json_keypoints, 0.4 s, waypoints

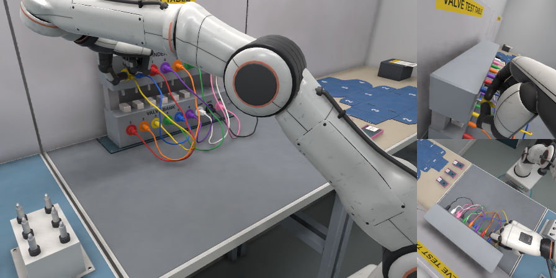R 742 215 1061, 37 -21 -91, 13 -95 27, 0, tips 25 52 155, 26 79 157, 9 64 90, -14 61 80, -31 59 73. Base. Camera -83 460 1312, 77 -45 -45, -50 -87 1
{"arm": {"points": [697.6, 239.4, 1169.3, 740.9, 224.3, 1058.0, 743.5, 205.2, 1063.4], "thumb": [24.8, 51.5, 154.7], "index": [25.9, 79.2, 156.8], "middle": [9.4, 63.9, 90.1], "ring": [-14.2, 61.0, 79.8], "little": [-31.1, 59.3, 72.8]}, "base": [0.0, 0.0, 0.000]}

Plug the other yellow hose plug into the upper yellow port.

{"arm": {"points": [699.0, 239.6, 1169.1, 742.4, 224.5, 1057.8, 745.0, 205.4, 1063.2], "thumb": [26.8, 66.6, 147.7], "index": [28.9, 66.2, 149.7], "middle": [9.4, 63.9, 90.9], "ring": [-14.2, 61.0, 80.8], "little": [-30.9, 59.2, 73.3]}, "base": [0.1, 0.0, 0.000]}
